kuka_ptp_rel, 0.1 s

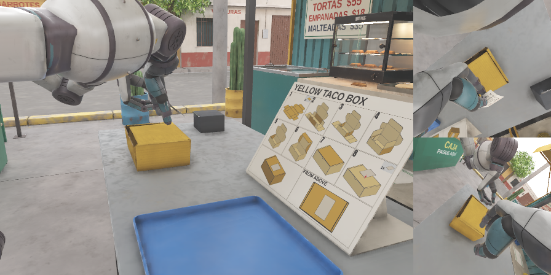R joints 81 65 -59 112 104 -56 -56, 649 -217 195, 22 12 -97, 4 99 14, 50, tips 21 23 153, 30 93 155, 6 93 154. L joints 71 27 -54 122 34 -105 -116, 681 37 186, 90 -5 -43, 43 4 90, 0, tips 21 -48 153, 30 -65 154, 6 -65 155. Torso joints 460. Base. Camera 465 -1042 374, 33 90 -28, 94 -35 0

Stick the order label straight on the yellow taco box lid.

R: PTP_REL {A1 0.07, A2 -0.07, A3 -0.04, A4 0.09, A5 -0.16, A6 -0.02, A7 0.21}
L: PTP_REL {A1 0.09, A2 -0.48, A3 -0.32, A4 -0.26, A5 -0.25, A6 -0.02, A7 0.26}
